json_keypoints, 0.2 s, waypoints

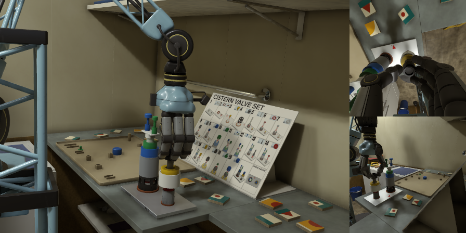R 62 -483 166, 0 0 -100, -99 11 0, 31, tips 0 -25 175, 30 18 176, 0 29 178, -30 18 176. Base. Camera -818 -86 447, 89 -41 -19, -40 -91 6
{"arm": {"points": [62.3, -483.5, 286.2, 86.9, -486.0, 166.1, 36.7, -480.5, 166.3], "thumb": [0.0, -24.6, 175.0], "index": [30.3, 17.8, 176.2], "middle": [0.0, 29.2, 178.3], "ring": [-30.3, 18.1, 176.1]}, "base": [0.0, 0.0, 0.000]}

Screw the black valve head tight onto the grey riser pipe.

{"arm": {"points": [62.4, -483.5, 286.0, 88.4, -486.3, 165.9, 35.2, -480.4, 166.2], "thumb": [0.0, -26.5, 175.2], "index": [30.3, 19.4, 176.2], "middle": [0.0, 31.0, 178.2], "ring": [-30.3, 19.6, 176.1]}, "base": [0.0, -0.1, 0.000]}
